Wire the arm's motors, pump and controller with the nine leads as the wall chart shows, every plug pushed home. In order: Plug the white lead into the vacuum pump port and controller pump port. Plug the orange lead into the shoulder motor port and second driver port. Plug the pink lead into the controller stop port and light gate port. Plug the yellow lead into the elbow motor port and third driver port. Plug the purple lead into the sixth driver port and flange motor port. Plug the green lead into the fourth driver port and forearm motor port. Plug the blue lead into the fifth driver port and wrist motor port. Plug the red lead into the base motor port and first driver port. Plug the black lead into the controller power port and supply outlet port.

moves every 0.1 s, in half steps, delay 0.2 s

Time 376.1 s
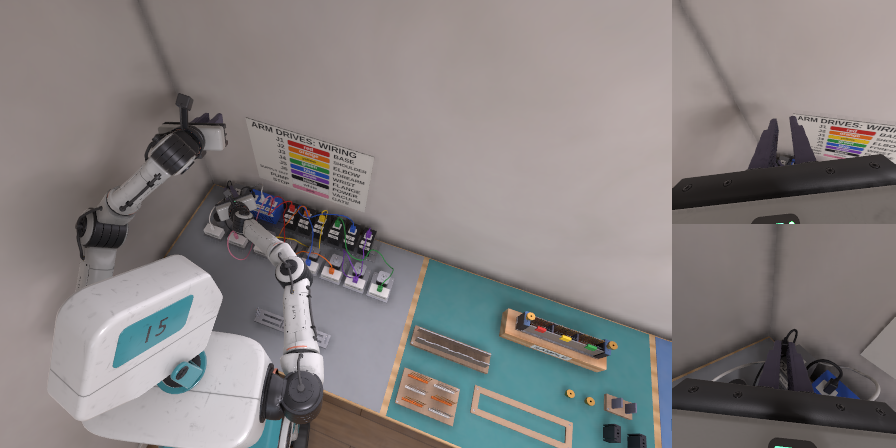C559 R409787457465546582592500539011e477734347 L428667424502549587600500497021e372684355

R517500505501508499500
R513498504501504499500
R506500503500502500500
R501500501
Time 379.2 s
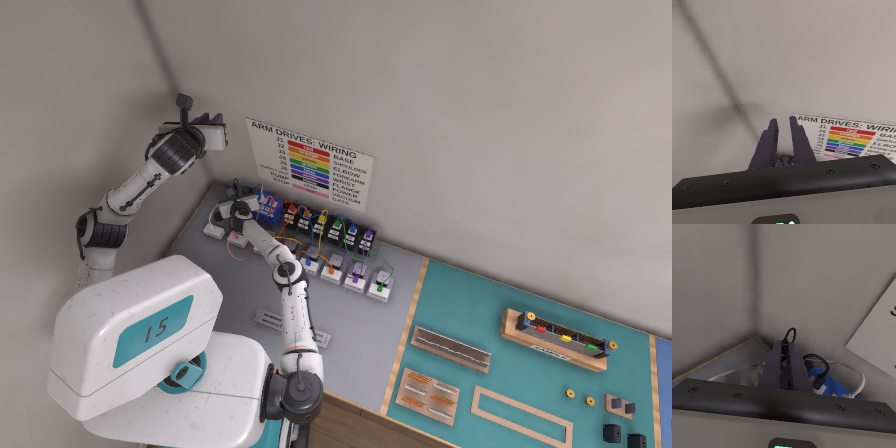C559 R413788460472546584595500532011e476735346 L428667424502549587600500497021e372684355

R519500488
R519500488
R518500487
R513500493
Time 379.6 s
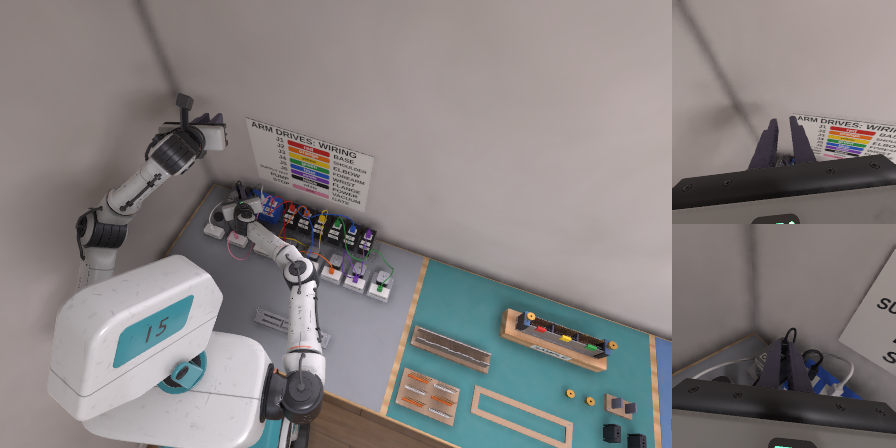C559 R416788457472546584595501532011e484735347 L428667424502549587600500497021e372684355

hold
R494498506
R488498510
R483498512
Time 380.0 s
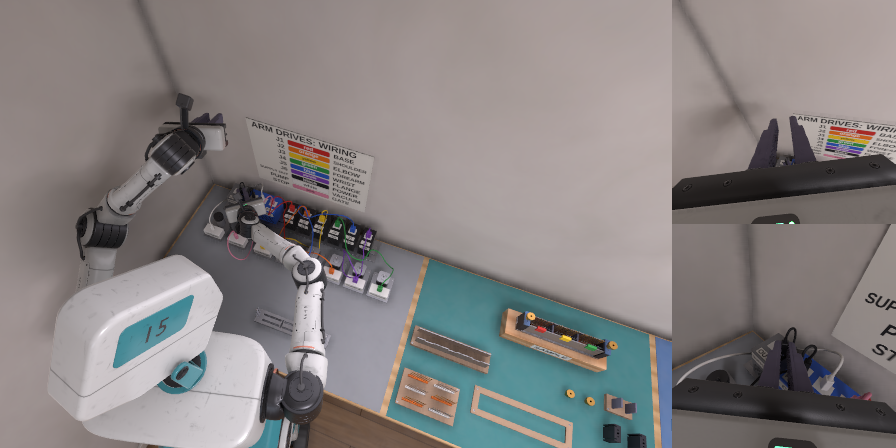C559 R419788456472546584595500531011e486735347 L428667424502549587600500497021e372684355

R483500512
R483500509
R486500506
hold
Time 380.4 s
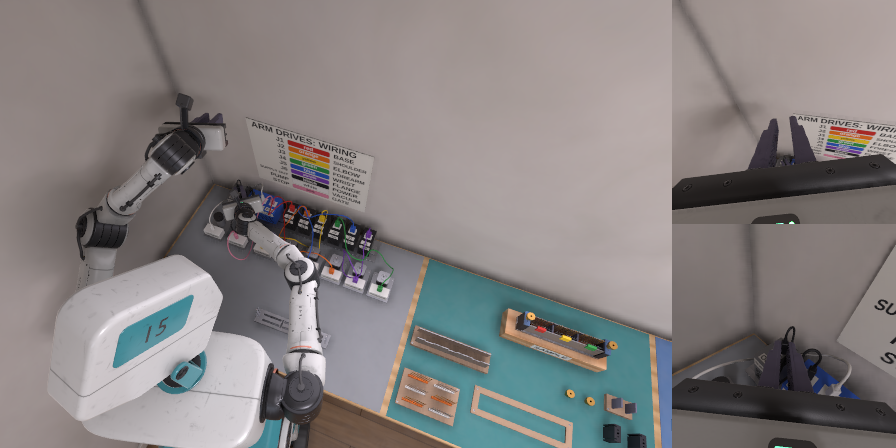C559 R415788459472546584595500531011e480735347 L428667424502549587600500497021e372684355

hold
hold
R500498503
hold
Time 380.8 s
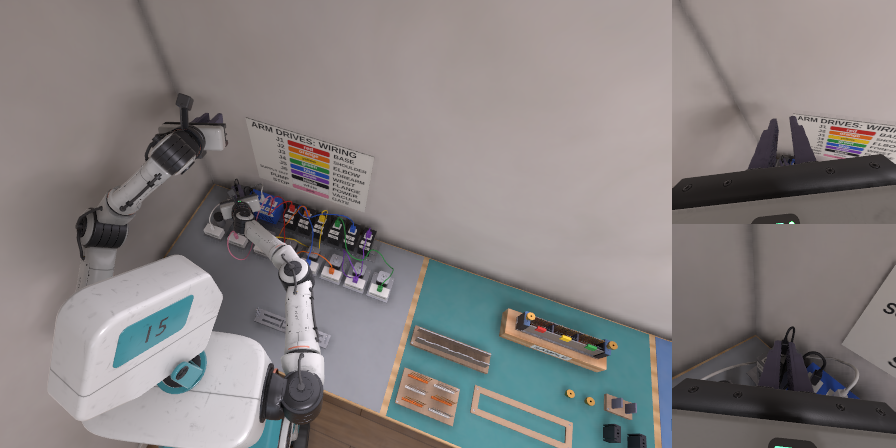C559 R414788459472546584595500531011e478735346 L428667424502549587600500497021e372684355

hold
hold
R500504500
R500508500
R500510500
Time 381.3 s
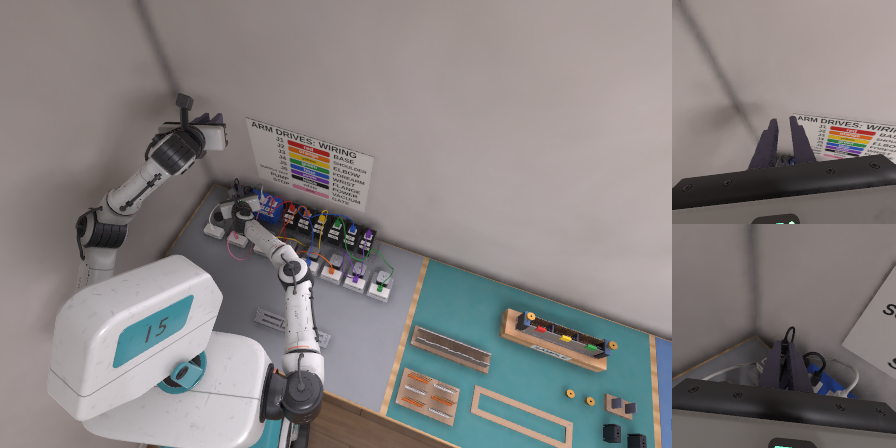C559 R414788459472546584595500531011e478735346 L428667424502549587600500497021e372684355

R500512500
R500516500
R501518501
R501522501
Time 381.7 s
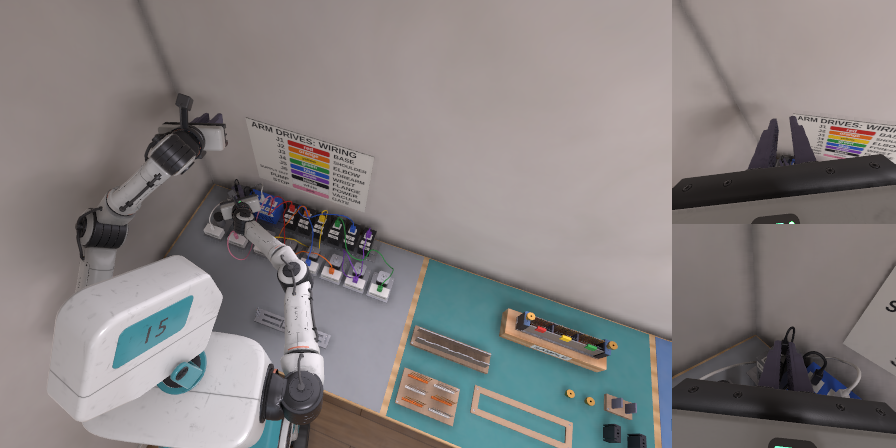C559 R414789459472545585595500532011e477737346 L428666424502549587600500497021e372684355

R501524501
R501528501
R501532501
R501532501
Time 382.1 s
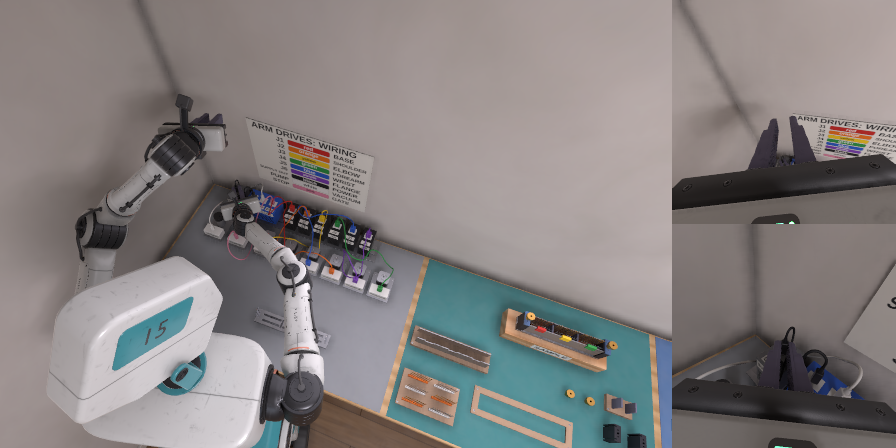C559 R414790459471544585595500532011e476738346 L428666424502549587600500497021e372684355

R501534501
R501538501
R501544501
R500508506497500500500
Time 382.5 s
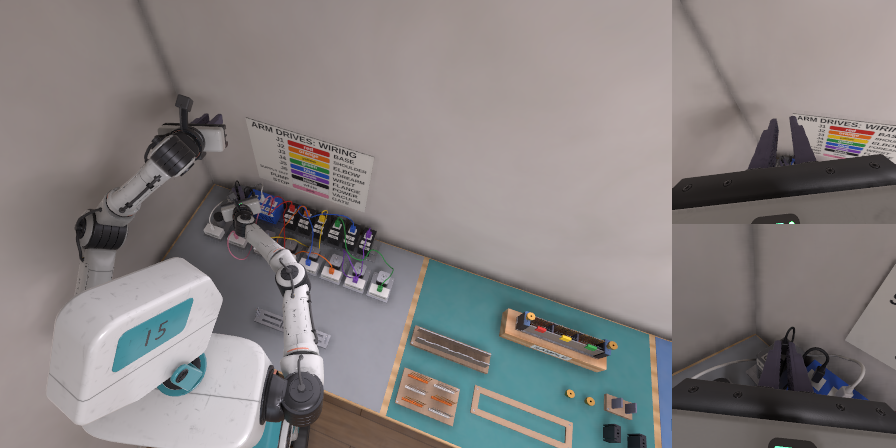C559 R414791459471544585595500532011e476739345 L428666423502549587600500497021e372684355

R500508503
R500508503496500499500
hold
hold
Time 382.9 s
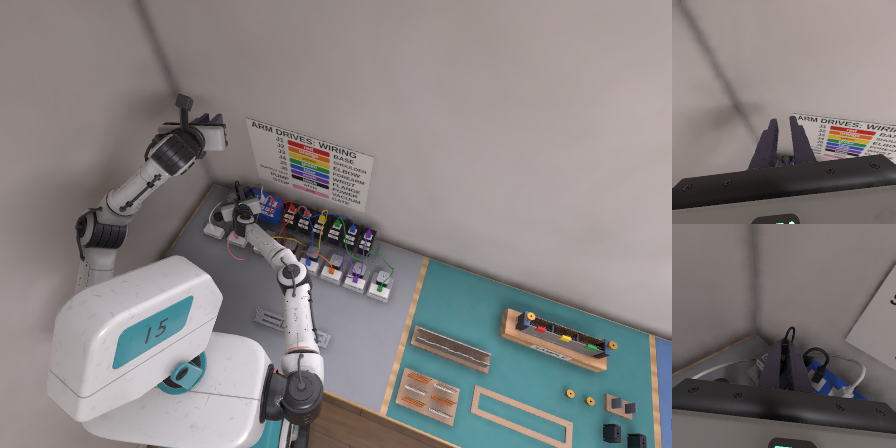C559 R414791459472544585595500532011e477738346 L428667424502549587600500498021e372684355

hold
R500502503500500500500
hold
hold
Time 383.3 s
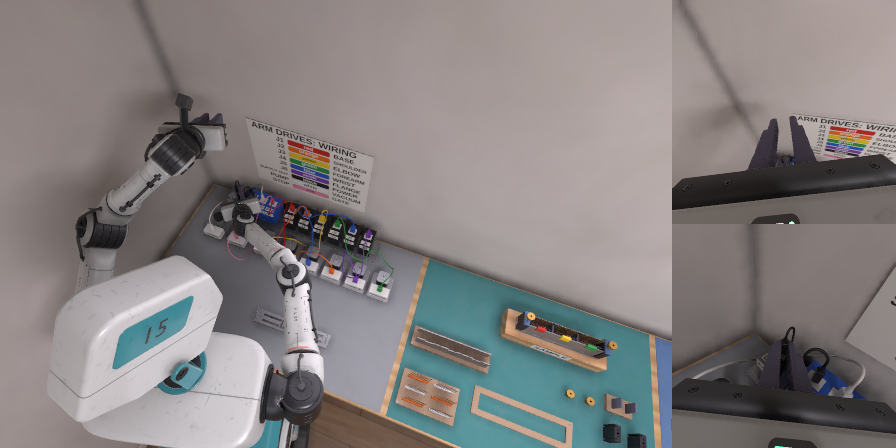C559 R414791459472545585595500532011e477738346 L428666424502549587600500497021e372684355

hold
R500500500
hold
hold
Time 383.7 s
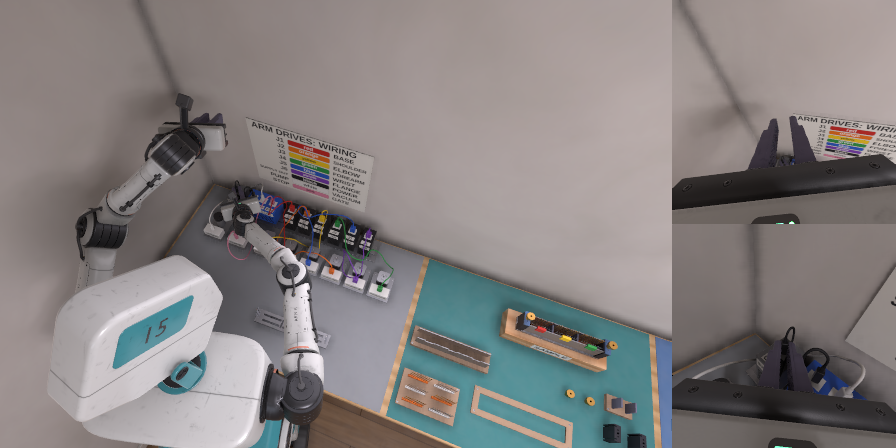C559 R414791459472545585595499532011e477738346 L428667424502549587600500497021e372684355

hold
R500500500500500500510
hold
hold
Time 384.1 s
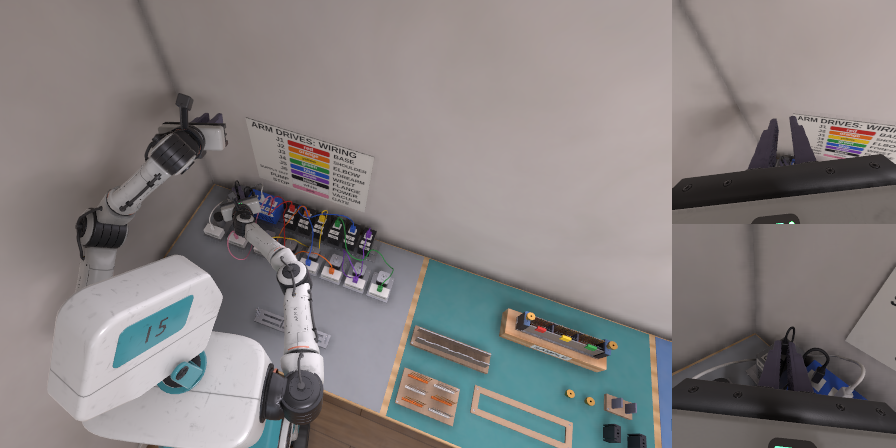C559 R414791459472545585595499532011e477738346 L428666424502549587600500497021e372684355

R501504501
hold
R503496494497500500500
R508486483
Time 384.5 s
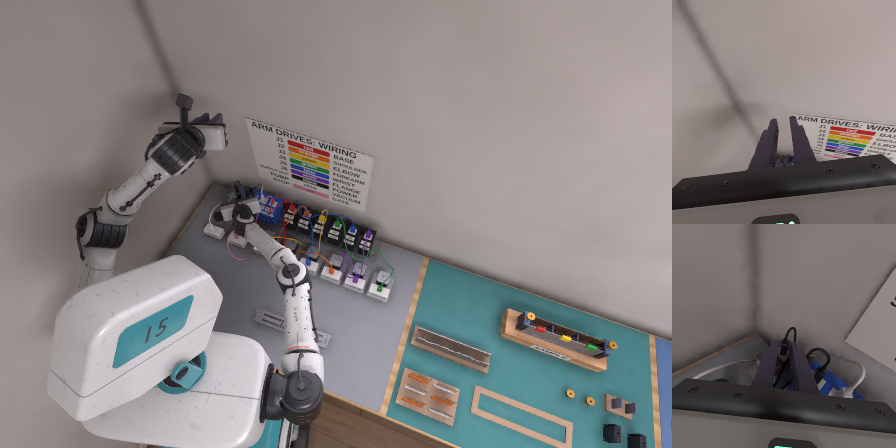C559 R414791459472545585595499532021e477738346 L428666424502549587600500497021e372684355

R510466466
R511442445499500501500
R508432428
R502438414e569462500
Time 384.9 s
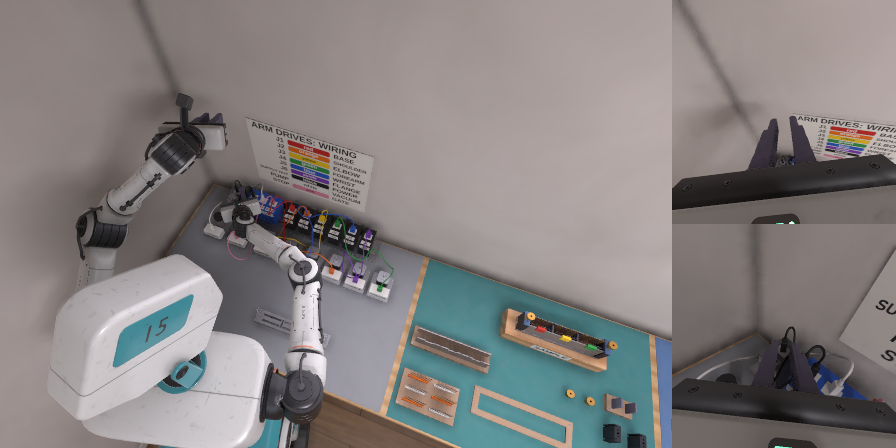C559 R416783452472546584595500532021e489734347 L428667424502549587600500497021e372684355

R496448405500500500539e555466497
R492454401
R489460398
R489464396e520484497
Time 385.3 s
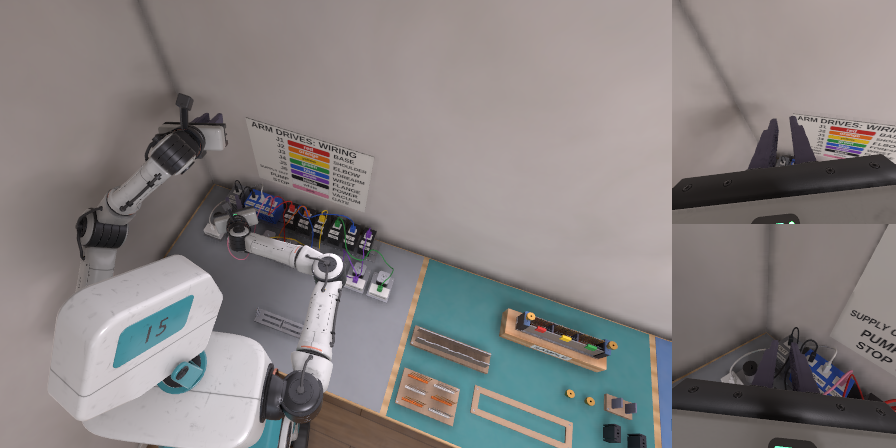C559 R415770429472545584595501532021e502727346 L428667424502549587600500497021e372684355

R487466397e513482498
R487468397e499482501
R486468396
R487466394
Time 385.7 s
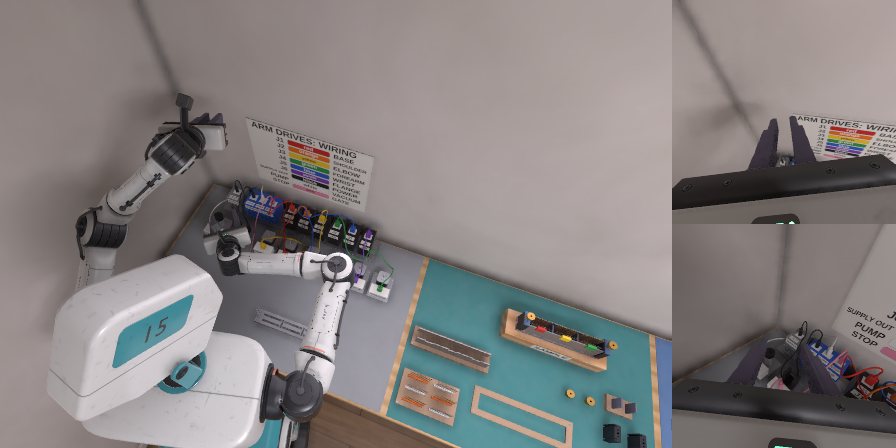C559 R412763406472545584595501531060e506724345 L428667424502549587600500497021e372684355

R486468399
R486472407e468484508
R490476427
R493484452
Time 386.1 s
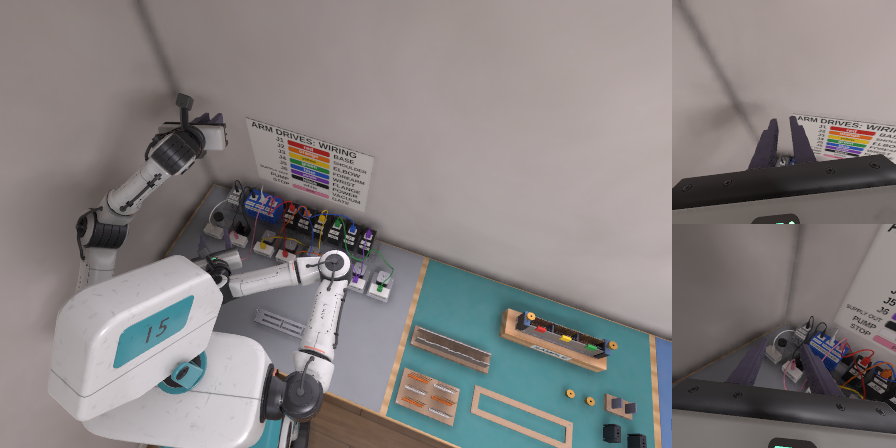C559 R410756385471545584595501532060e502721347 L428666424502549587600500497021e373684355

R495494473
R498498490
hold
hold
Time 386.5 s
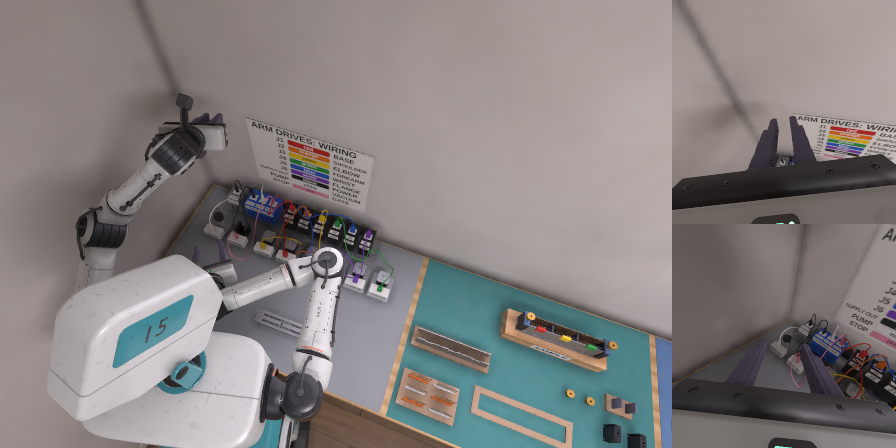C559 R409754380472546584595501531060e499720347 L428667424502549587600500497021e372684355

hold
hold
hold
hold
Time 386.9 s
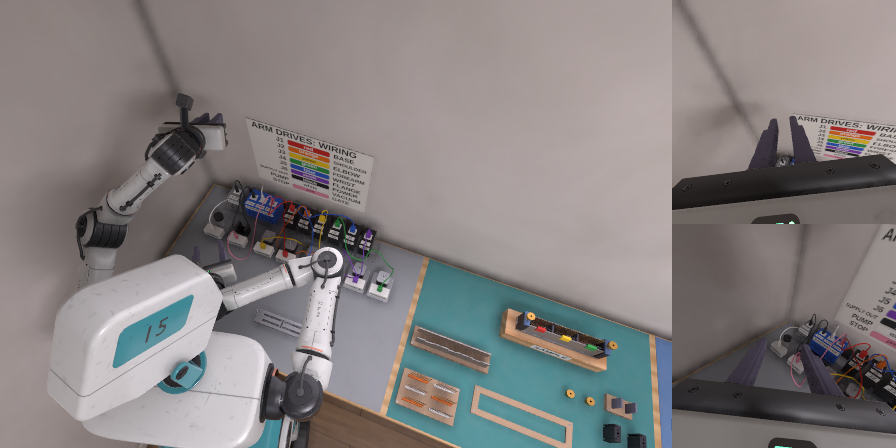C559 R409754380472546584595501531060e499720347 L428667424502549587600500497021e372684355

hold
hold
hold
hold
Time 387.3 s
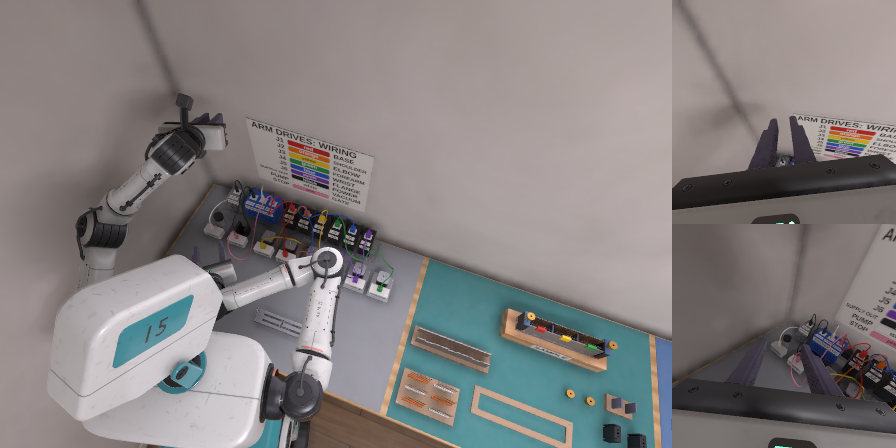C559 R409754380472546584595501531060e499720347 L428667424502549587600500497021e372684355

done
